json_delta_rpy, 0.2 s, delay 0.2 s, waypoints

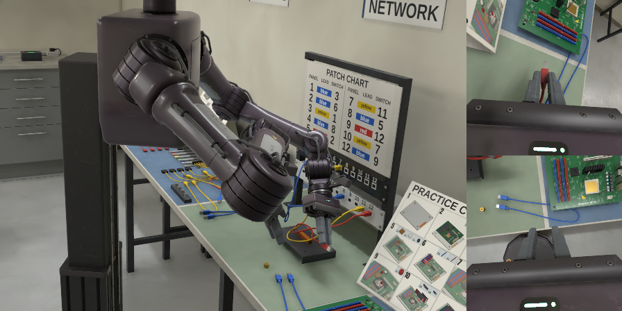R 342 -42 225, 38 18 -91, 42 -91 0, 23. L 484 155 124, 10 -66 -74, -75 -54 39, 11. Base. Camera 277 -1217 805, -4 95 -31, 100 5 4

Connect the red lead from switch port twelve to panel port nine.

{"right": {"position": {"x": -0.4, "y": -0.2, "z": -0.2}, "rotation": {"roll": -0.4, "pitch": -0.4, "yaw": -0.4}}, "left": {"position": {"x": -23.4, "y": 30.9, "z": 52.8}, "rotation": {"roll": -7.4, "pitch": 6.0, "yaw": 14.8}, "grip": 0.00}, "base": {"forward": 0.0, "left": 0.2, "turn_left": 0.0}}
